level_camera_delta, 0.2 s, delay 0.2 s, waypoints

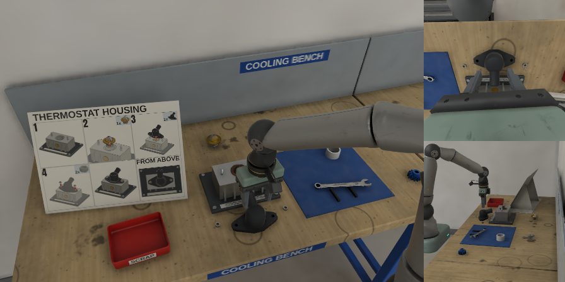R 114 708 569, 0 100 0, -94 0 -34, 57. Camera 1657, -1 66 75, 100 1 0

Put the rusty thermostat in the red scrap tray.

R490460550500428500480
